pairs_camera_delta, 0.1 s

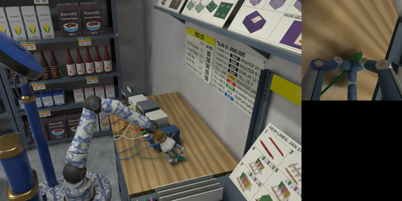R 161 324 1351, 62 73 29, 27 15 -95, 1, tips 0 -9 133, 5 3 131, -8 6 133. Base. Camera 1790, -2 -89 -46

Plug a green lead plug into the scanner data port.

position x=-7 y=-19 z=-9 rotation rx=+0.5 ry=-1.7 rz=+3.2 grip=-1 thumb thumb_x=+0 thumb_y=+7 thumb_z=-5 index index_x=-7 index_y=-4 index_z=-5 middle middle_x=+9 middle_y=-6 middle_z=-7 | base forward=+0 left=+0 turn_left=+0.0
